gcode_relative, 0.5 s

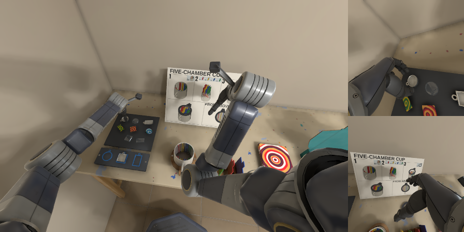R 456 -282 1096, 27 25 -93, 64 -77 -2, 96, tips 15 -12 123, 21 106 124, 4 106 125, -13 107 122, -28 104 102. L 704 118 849, -1 1 -100, -95 -31 1, 46, tips 15 -16 125, 24 -77 125, 7 -78 125, -10 -40 66, -22 -39 59. Base. Camera 109 -20 1516, 61 -16 -78, -25 -97 0

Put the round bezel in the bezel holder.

T1 G91 G1 X-0.2 Y0.0 Z0.0
T2 G91 G1 X2.9 Y0.1 Z-1.1 A-0.1 B-0.3 C-0.4 S46.5
